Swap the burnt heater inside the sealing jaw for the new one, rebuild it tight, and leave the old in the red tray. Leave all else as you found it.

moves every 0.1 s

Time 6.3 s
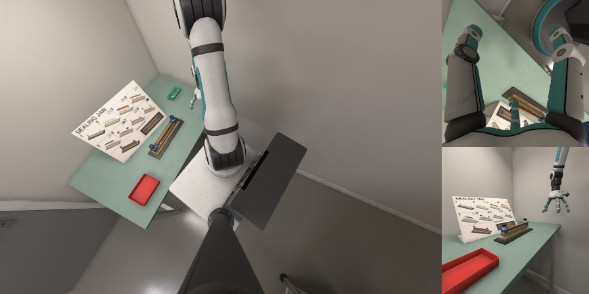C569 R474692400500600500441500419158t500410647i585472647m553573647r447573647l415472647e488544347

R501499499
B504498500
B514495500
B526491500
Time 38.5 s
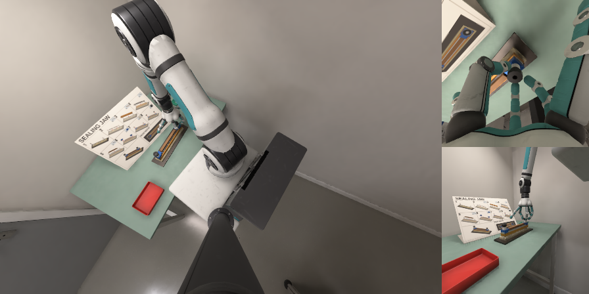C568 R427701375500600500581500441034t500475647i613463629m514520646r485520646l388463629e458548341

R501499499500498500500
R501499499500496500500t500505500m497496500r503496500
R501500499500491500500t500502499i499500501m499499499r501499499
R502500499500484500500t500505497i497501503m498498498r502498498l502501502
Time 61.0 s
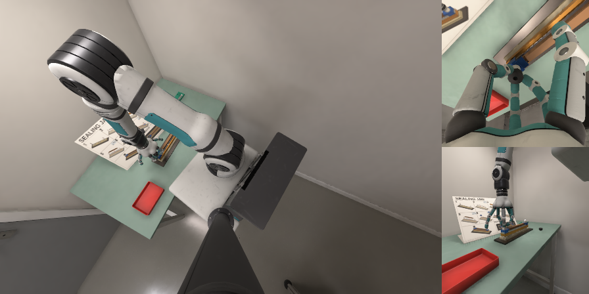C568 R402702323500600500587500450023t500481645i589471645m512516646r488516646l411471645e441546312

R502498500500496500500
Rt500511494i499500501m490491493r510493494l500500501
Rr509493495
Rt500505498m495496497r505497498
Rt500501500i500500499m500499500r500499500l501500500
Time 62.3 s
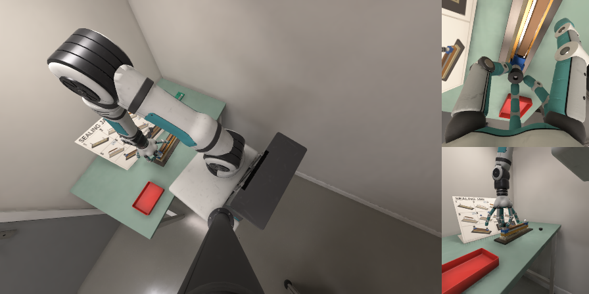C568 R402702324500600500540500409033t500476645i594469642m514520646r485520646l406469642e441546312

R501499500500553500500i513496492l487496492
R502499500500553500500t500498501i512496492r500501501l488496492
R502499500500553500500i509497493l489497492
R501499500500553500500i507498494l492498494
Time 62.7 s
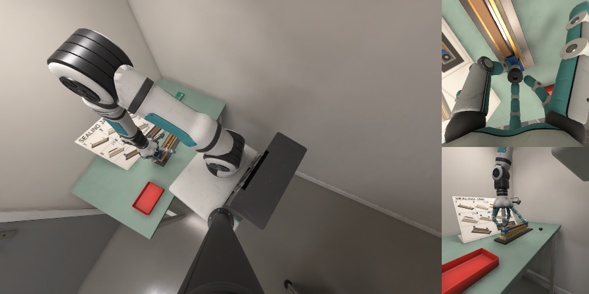C568 R402702324500600500464500407036t500474646i608465633m515521646r484521647l391464632e441546312

R501499501500553501500l495499496
R501499501500553501500i503499497l498499498
R502499500500553500500
R502499500500553500500
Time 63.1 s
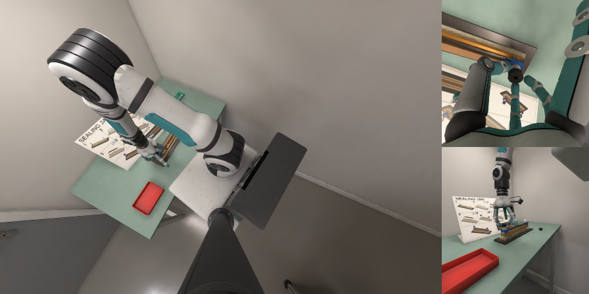C568 R402702324500600500409500459036t500474647i612464629m515521646r484521647l388463630e441546312

R501499500500553500500
R501499500500553500500
R501499500500553500500
R501499500500553500500
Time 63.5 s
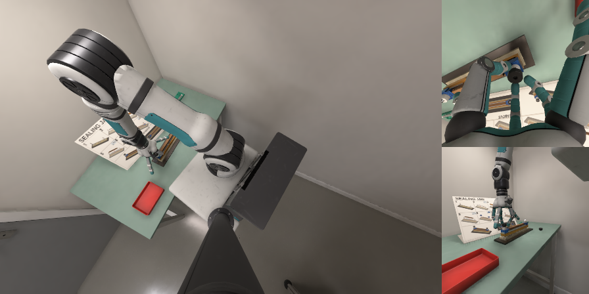C568 R402702324500600500407500536036t500474647i612464629m515521646r484521647l388463630e441546312

R501499501500553501500
R502499501500553501500
R502499500500553500500
R502499500500553500500
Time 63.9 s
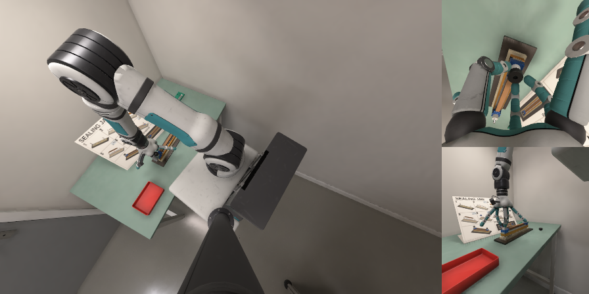C568 R402702324501600500459500591036t500474647i612464629m515521646r484521647l388463630e441546312

R501499500500553500500
R501499500500553501500
R501499500500553501500
R502499500500553500500
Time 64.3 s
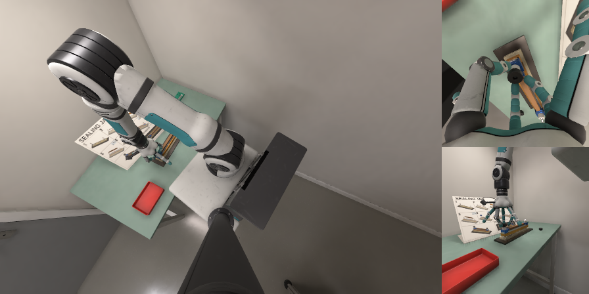C568 R402702324500600500535500594036t500474647i612464629m515521646r484521647l388463630e441546312

R502499501500553500500
R501499501500552500500
R501499500500552500500
R501499500500553500500
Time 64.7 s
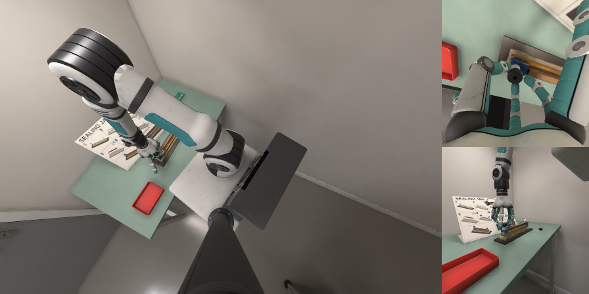C568 R402702324501600500591500542036t500474647i612464629m515521646r484521647l388463630e441546312

R501499500500553501500
R501499500500547501500
R502499500500527500500
hold
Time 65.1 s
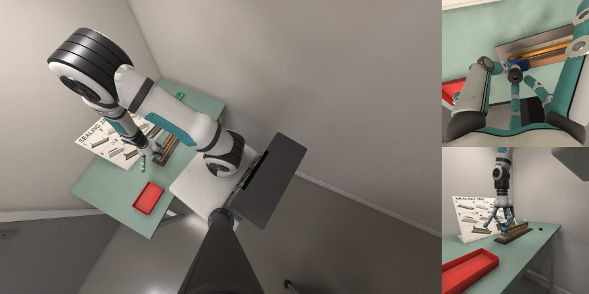C568 R402702324500600500599500490036t500474647i612464629m515521646r484521647l388463630e441546312

hold
Rt500501500r501499500
R501499500500499500500t500504500m498497500r503496500
R501499500500498500500t500505500m497496500r504496500
R501499500500496500500t500505500r504495500
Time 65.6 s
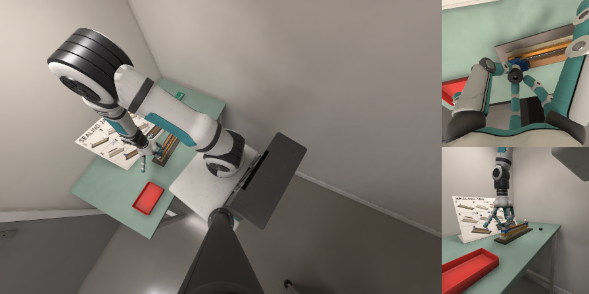C568 R402702324500600500600500491030t500478647i612464629m514519647r487518647l388463630e441546312

R501499500500492500500t500501500m500499500r501499499
R501499500500484500500t500504498i499500501m498497498r502497498l501500500
R501499500500469501500t500507496i497501503m496494496r504494496l503501503
R501499501500455501500t500509495i494502505m495493496r506493496l506502505
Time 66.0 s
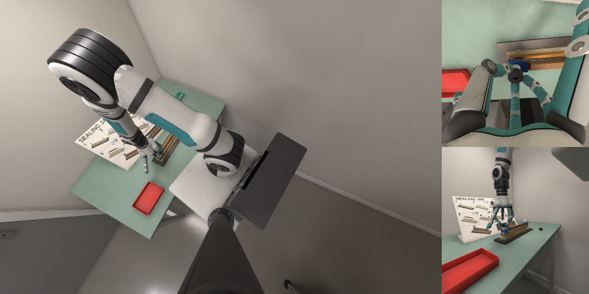C568 R402702323500600500598500517025t500480646i612464630m512518646r487516646l389464631e441546312

R502499501500449500500i494502505l506502505
R501499501500447500500i494502505l506502505
R501499500500447500500i494502505m497494497l506502505
R501499500500447500500i494502504r507495496l506502504
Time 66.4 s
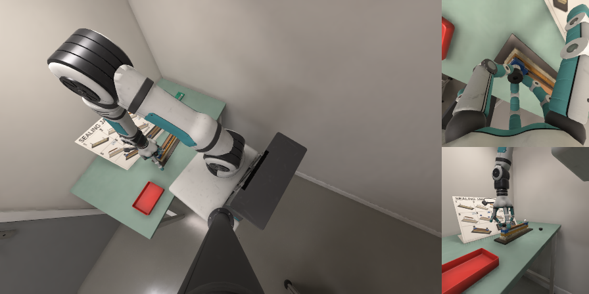C568 R402702324500600500559500581024t500481645i605466636m511517646r487515646l395466636e441546312

R501498501500447500500i494502504l506502504
R501498501500447500500t500507497i494502504l506502504
R501499501500447500500i493502504l507502504
R501499500499447500500i493502504
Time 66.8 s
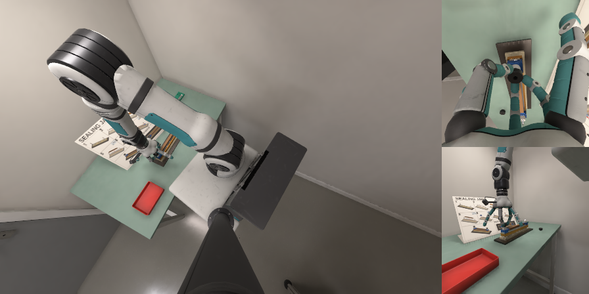C568 R402702324500600501485500599024t500480646i597468641m512517646r488515646l403468641e441546312

R501499500499447500500i493502504
R501499501500447500500i494502503l504502502
R501499500500447501500
R501499500500447501500
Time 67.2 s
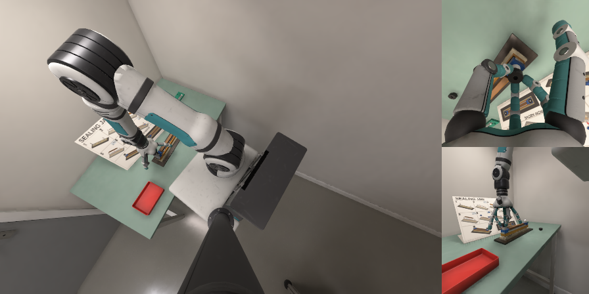C568 R402702324500600500420500559024t500480646i590471645m512517646r488515646l408470644e441546312

R501499500500447500500l503501501
R501499500500447500500
R501499500500447500500
R501499500500447500500
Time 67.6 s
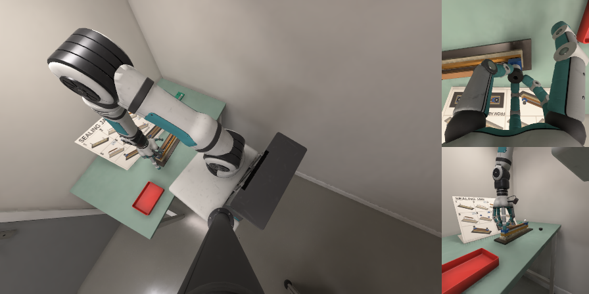C568 R402702324500600500401500486024t500480646i589471645m512517646r488515646l411471645e441546312

R501499500500447500500
R501499500500447500500
R501499500500447500500
R502499500500447500500
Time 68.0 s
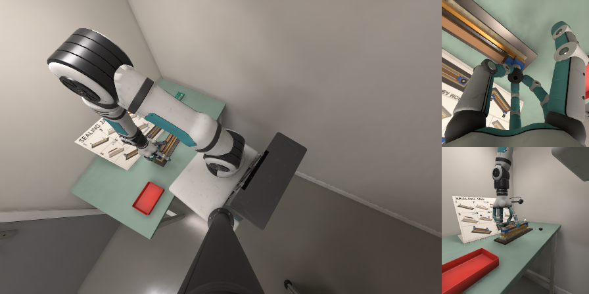C568 R402702324500600500440500420024t500480646i589471645m512517646r488515646l411471645e441546312

R502499500500447500500
R502499500500447500500
R501499500500447500500
R502499500500447501500
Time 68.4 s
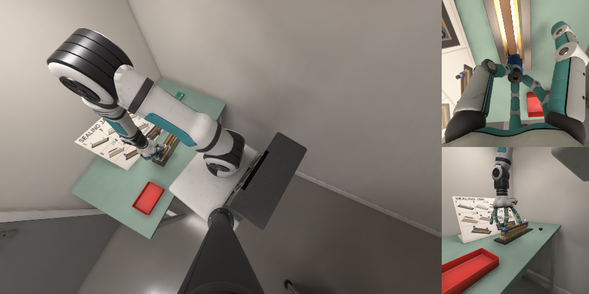C568 R402702324500600500514500401024t500481646i589471645m512517646r488515646l411471645e441546312

R502499501499446501500
R502499501500447500500
R501499500500447500500m495495497r507495496
R501499500500460500500
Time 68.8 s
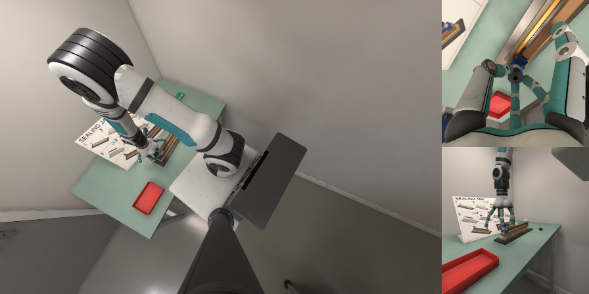C568 R402702324500600500580500440024t500481646i589471645m512517646r488516646l411471645e441546312

R502499501500481500500
hold
hold
R501499500500501500500t500505497m497496498r506496497
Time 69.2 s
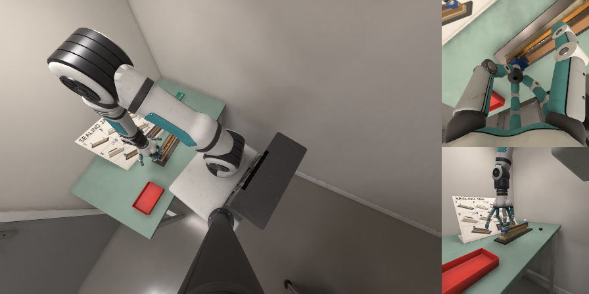C568 R402702324500600500589500454024t500481646i589471645m512517646r488516646l411471645e442546312

R501499500500502500500t500501499m499499499r502499499
R502499500500502500500t500499500m500501500r499500500
R502499501500503500500m500501500r499501500
R501499501500508500500t500499500m500501500
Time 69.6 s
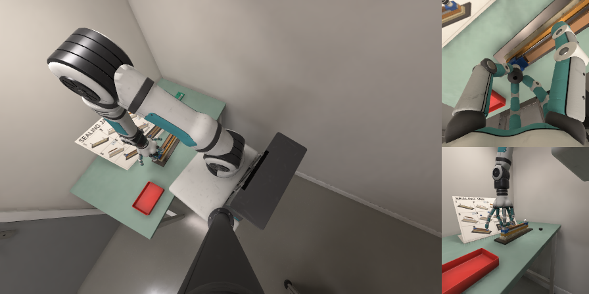C568 R402702324500600500587500451027t500479646i589471645m512518646r487517646l411471645e441546312

R501499500500516500500t500499500m501501500r500501500
R501499500500531500500t500497500m502503500r499503500
R501499500500545501500
R501499500500552501500r499502500
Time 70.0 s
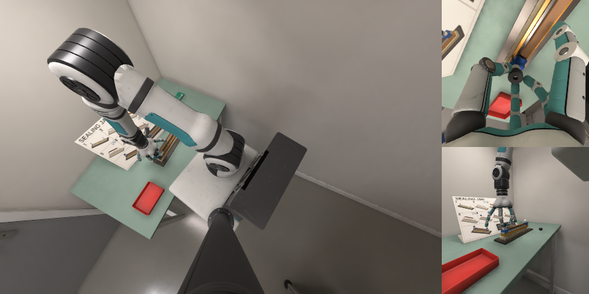C568 R402702324500600500559500419032t500477646i589471645m514520646r486519646l411471645e441546312

R502499500500553500500t500498500i510497494m501500500r499501500l489496494
R502499500500553500500i516495491r499501500l484495491
R501499500500553500500m501500500
R501499500500553500500i511496492l488496491
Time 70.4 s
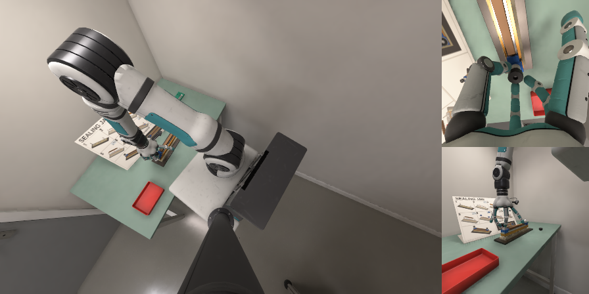C568 R402702324500600500484500401035t500475646i603467638m515521646r485520646l398467638e442546312

R501499500500553500500i509497492l490497492
R502500500500553500500i508498494
R502499500500553500500l495498496
R501499501500553500500i503499498
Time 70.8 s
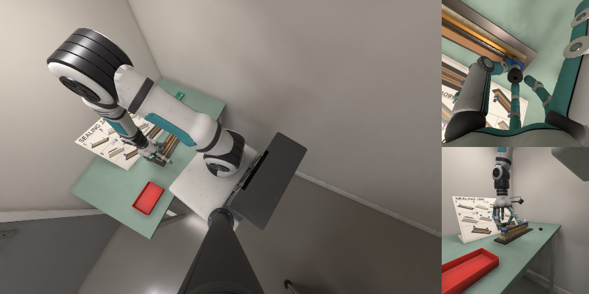C568 R402702323500600500419500441035t500475646i612464630m515521646r485521646l388464630e441546312

R501499501500553500500
R501499500500553500500
R501499500500553501500t500499500
R501499500500553501500
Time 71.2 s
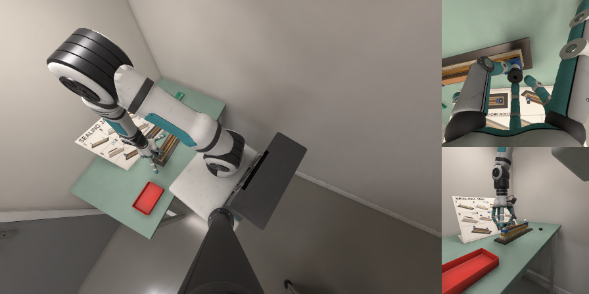C568 R402702323500600500401500515035t500475646i613463629m515521646r485521646l387463629e441546312

R502499501500553500500
R502499501500552500500
R501499500500552500500
R501499500500553500500
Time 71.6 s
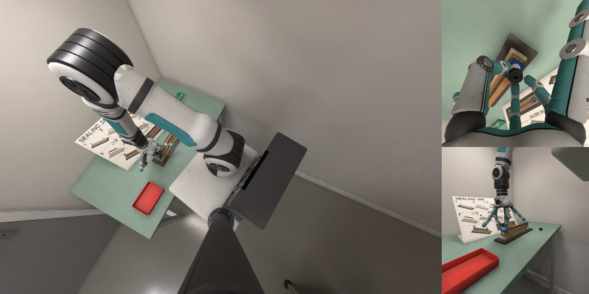C568 R402702324500600500440500580036t500474646i612463630m515521646r485521646l387463629e441546312

R501499500500553501500
R502499500500553501500
R502499500500553500500
R502499500500553500500
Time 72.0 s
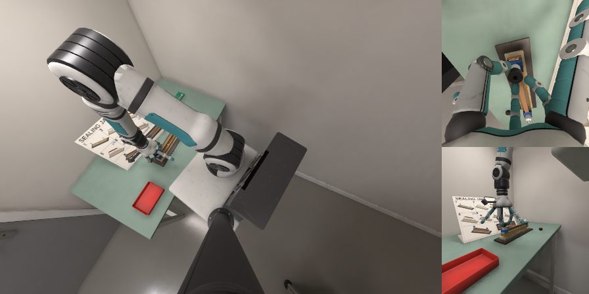C568 R402702324500600500514500599036t500474646i612463630m515521646r485521646l387463629e441546312

R501499500500553500500
R501499500500553500500
R501500501500553501500
R501499501500553501500
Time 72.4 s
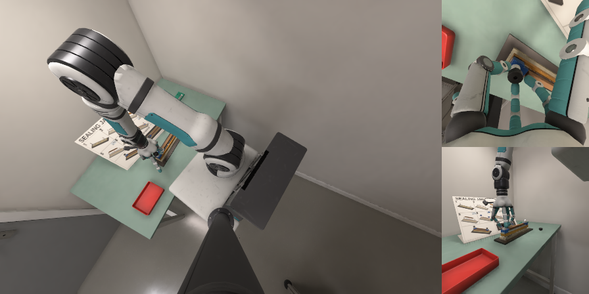C568 R402702324500600500580500560036t500474646i612463630m515521646r485521646l387463629e441546312

R502499500500553500500
R502499500500553500500
R501499500500539500500
R501499500500518500500
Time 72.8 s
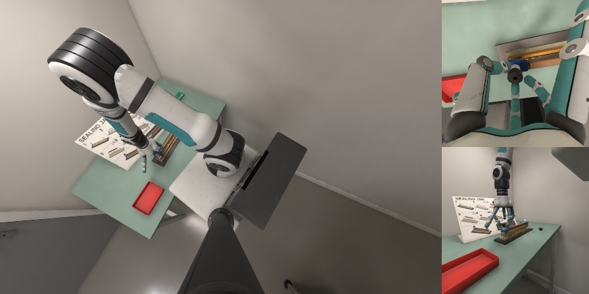C568 R402702324500600500600500493036t500474646i612463630m515521646r485521646l387463629e441546312

hold
hold
Rt500499500m500501500
Rt500502500m498498500r502497500
R501499500500499500500t500504500m498497500r503497500
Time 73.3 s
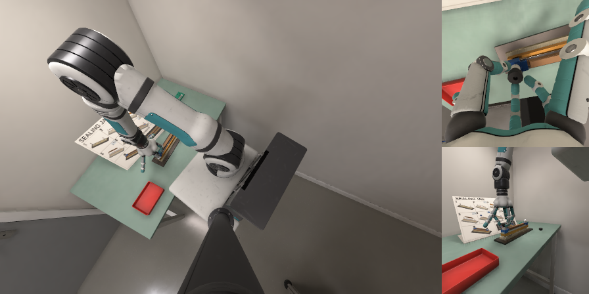C568 R402702324500600500599500490034t500474646i612463630m515520646r486520646l387463629e441546312

R501499500500498500500r503497500
R502499500500496500500t500504500m498497500r503496500
R502499500500492500500t500504500m498497500r502497500
R501499501500484500500t500501500m499500500r501499499
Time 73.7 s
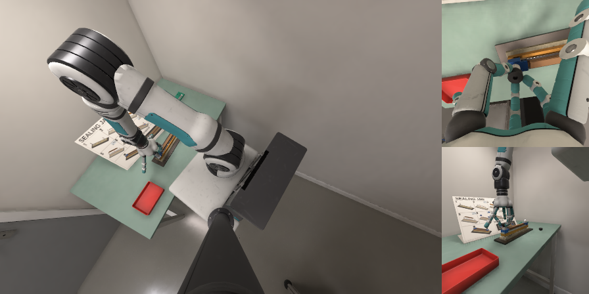C568 R402702324500600500600500499027t500478647i612463630m513518647r487517647l387463629e441546312

R501499501500469500500t500503498i499500501m498498499r502497498l501501501
R501499500500455501500t500506496i495502504m498495497r505495496l505502504
R501499500500449501500t500508496i492503507m497493496r505494496l507502506
R501499501500447500500i494502505m497493496r507494496l506502505
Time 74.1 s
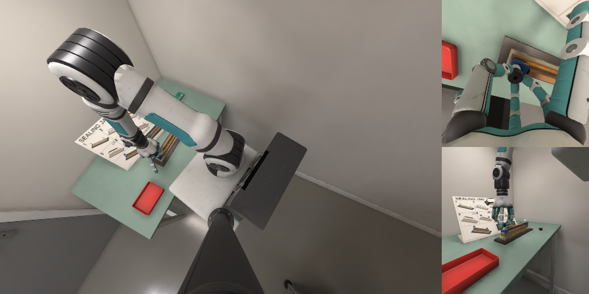C568 R402702324500600500580500560024t500480645i607465634m512517646r487515646l393465634e441546312

R501499501500447500500i494502505l506502505
R501498500500447500500i494502505m497494497r507495497l506502505
R501498500500447500500i494502504l506502504
R501499500500447500500i495501503l506502504
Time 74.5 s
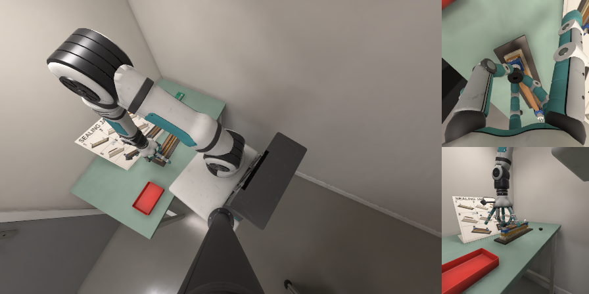C568 R402702324500600500514500599024t500480645i600468640m512517645r488515646l400467639e441546312

R501499501500447500500
R501498500500447500500i496501502l505502503
R501498500499447500500i495502503
R501499500499447500500
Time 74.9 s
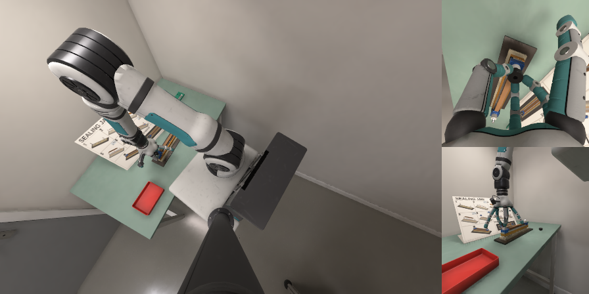C568 R402702324500600500440500580024t500480645i595469642m512517646r488515646l405469643e441546312

R501499500500447500500i495502502r507496496l503501502
R501499500500447500500
R501499500500447500500
R501499500500447500500i498501501l501500500
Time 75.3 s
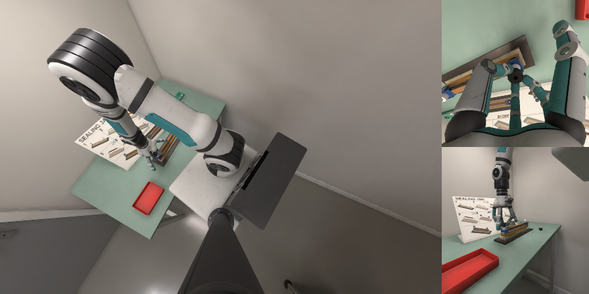C568 R402702324500600500401500515024t500480645i591471644m512516646r488516646l407470644e441546312

R501498500500447500500
R501498500500447500500
R501499500500447500500l502500500
R502499500500447500500
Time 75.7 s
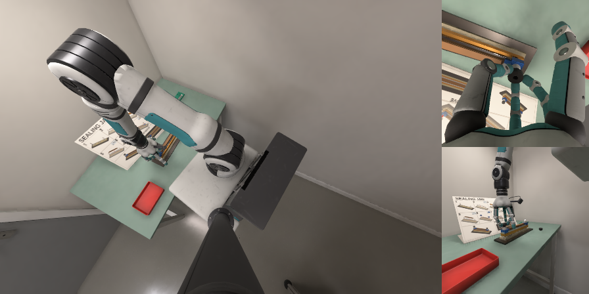C568 R402702324500600500419501441024t500480645i589471645m513516646r489516646l409470644e441546312

R502499500499447500500m495495497l503501501
R502499500499447500500
R502499500500447500500
R502498500500446501500
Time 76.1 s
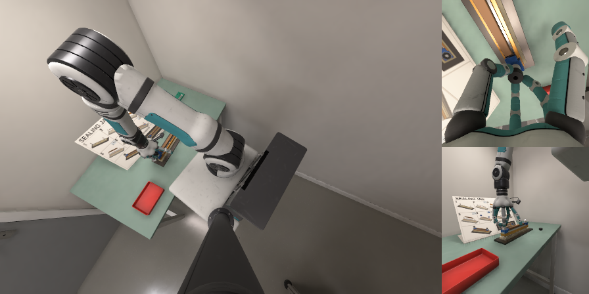C568 R402702323500600500485500401024t500480645i589471645m512517646r489516646l411471645e442546312

R501499500500446501500
R501499500500447500500
R502498500500447500500
R502499501500447500500
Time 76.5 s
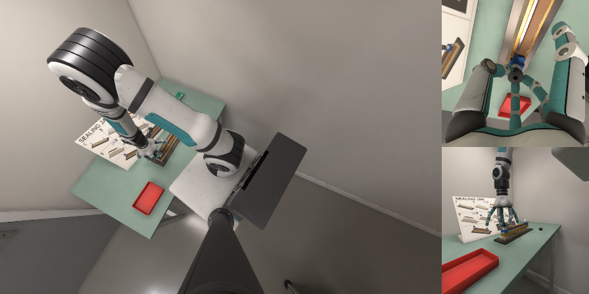C568 R402702324500600500559500419024t500480645i589471645m512517646r488516646l411471645e442546312

R501499501500447500500
R501499500500461500500
R502499500500482500500m496493496r508496496
hold
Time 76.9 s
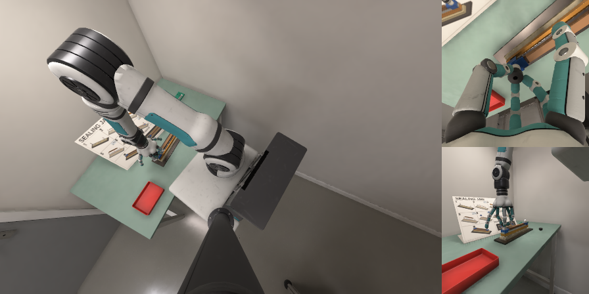C568 R402702324500600500588500453024t500481645i589471645m512517646r489516646l411471645e442546312

Rt500503499m497496498r506498498
hold
Rt500502499m499498499r503499499
R501499501t500501500m500500499r500500499
R501499501500501500500t500500499m500501500r500501500
R501499501500502500500t500499500r500501500
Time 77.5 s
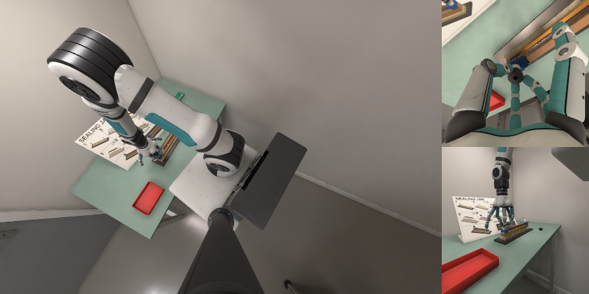C568 R402701324500600500588500453027t500480646i589471645m513518646r488517646l411471645e442546312

R502499500500507500500m500501500r500501500
R502499500500512501500t500498500m501501500r499501500
R501499500500524501500t500498500m502502500r499502500
R501499500500540500500m501501500r499501500
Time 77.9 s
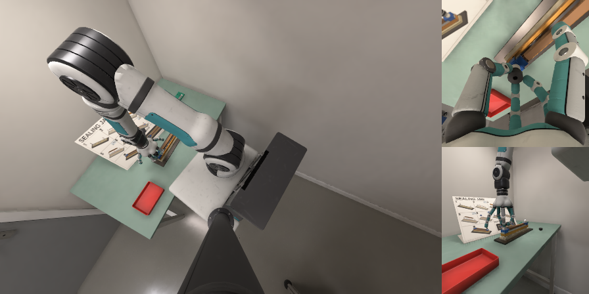C568 R402701324500600500577500436030t500478646i589471645m514519646r487518646l411471645e442545312

R501499500500550500500t500498500i508497496r499502500l492497496
R501499500500553500500i515495491m501501500r499502500l487496493
R502499500500553500500t500498500i516495490r498502500l487496492
R502499500500553500500t500498501i514495490l487496491
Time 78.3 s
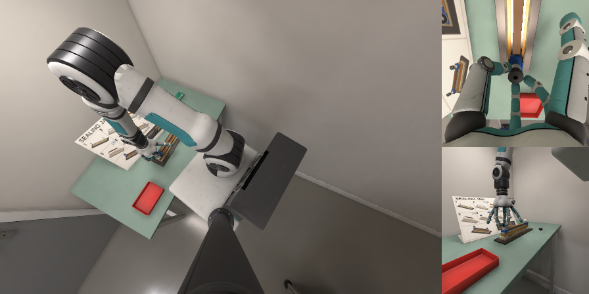C568 R402701324500600500512500401034t500476646i602467638m515520646r486520646l400468639e442546312

R501499500500553500500i510497492m500501501l489496492
R501499501500553500500i507498494
R501499501500553500500l495498495
R501499500500553500500i502499498
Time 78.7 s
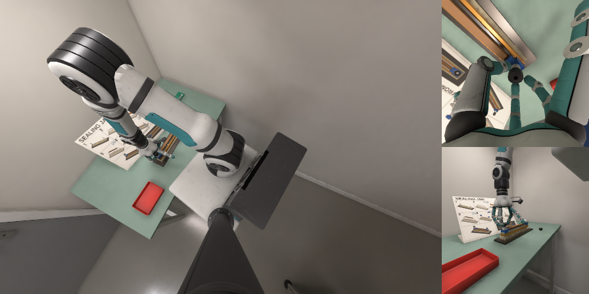C568 R402701324500600500438500421036t500474646i612464630m515521647r485521646l389464631e442546312

R501499500500553500500l498500498
R502500500500553500500l498500498
R502499500500553501500
R501499500500553501500
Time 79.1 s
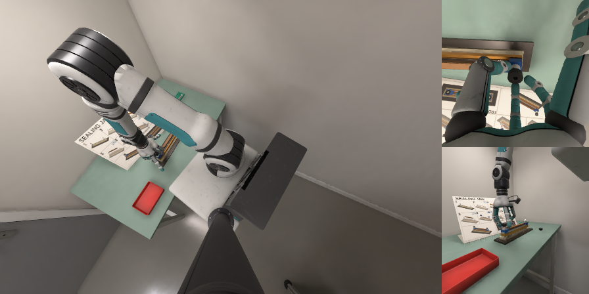C568 R402702324500600500401500488036t500474647i612464629m515521647r485521646l391465633e442546312

R501499500500553500500l498499498
R502499500500553500500
R501499501500553500500
R501499501500553500500l496499496
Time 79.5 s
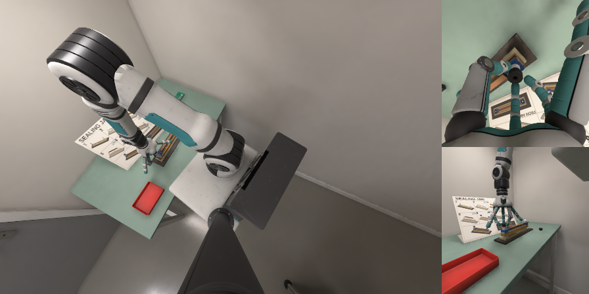C568 R402701324500600500421500561036t500474647i612463629m515521647r485521646l392465634e442546312

R502499500500553500500
R502499500500552500500
R501499500500552501500
R501499501500553501500
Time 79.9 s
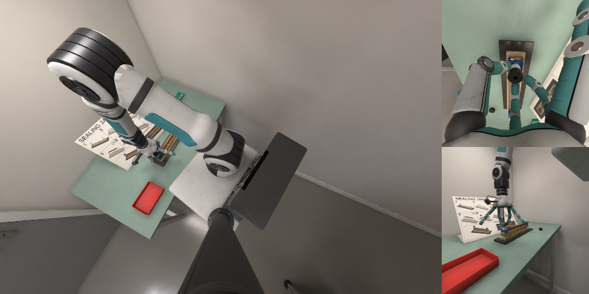C568 R402701324500600500487500599036t500474647i612463629m515521647r485521646l392465634e442546312

R501499500500553500500
R502499500500553500500
R501499500500553500500
R501499500500553500500
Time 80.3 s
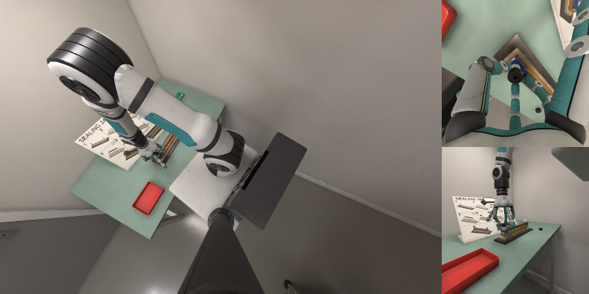C568 R402701324500600500561500580036t500474647i612463629m515521647r485521646l392465634e442546312

R501499500500553500500
R502499500500553500500
R502499501500553500500
R501499501500546500500
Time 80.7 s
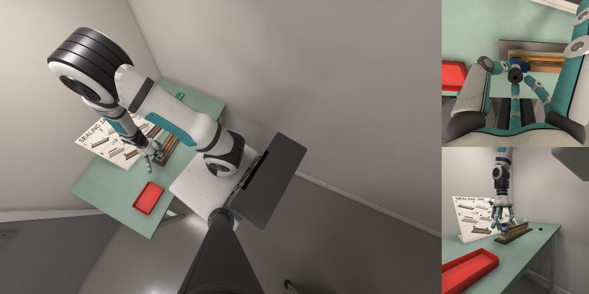C568 R402701324500600499599500513036t500474647i612463629m515521647r485521646l392465634e442546312

R501499500501527500500
hold
hold
hold
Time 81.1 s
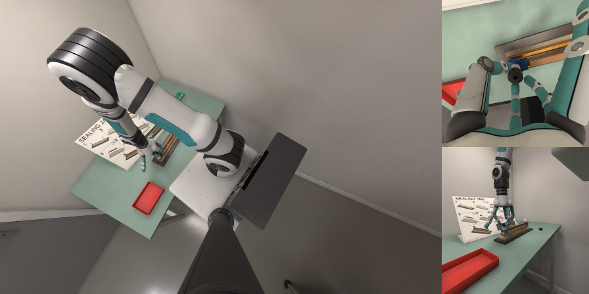C568 R402701324501600500599499490036t500474647i612463629m515521647r485521646l392465634e442546312

Rt500502500m498497500r501499500l495498495
R501499500500499501500t500505500m497495500r503497500
R501499500500498501500
R502499500500496500500t500505500m498496499r503496500
R502499501500492500500t500501500m499499499r501498500
